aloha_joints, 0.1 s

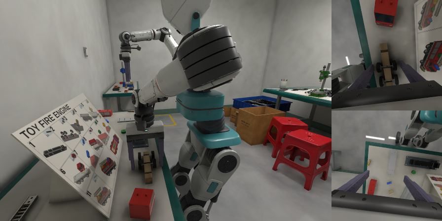R joints -17 132 23 104 -51 81 -154, 406 -350 287, 0 0 -100, 0 100 0, 128. L joints 98 59 -122 130 -103 68 -17, 328 240 21, 0 0 -100, 100 1 0, 96. Torso joints 357. Base. Camera 339 745 395, -16 -94 -30, -98 17 -1
[1.714, 1.027, -2.129, 2.264, -1.801, 1.194, -0.302, 0.75, -0.298, 2.306, 0.394, 1.817, -0.889, 1.414, -2.691, 1.00, 0.357, 0.000, 0.000, 0.000]

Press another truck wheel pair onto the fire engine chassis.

[1.713, 1.028, -2.129, 2.263, -1.803, 1.192, -0.304, 0.44, -0.298, 2.306, 0.394, 1.817, -0.889, 1.415, -2.691, 1.00, 0.357, 0.000, 0.000, 0.000]
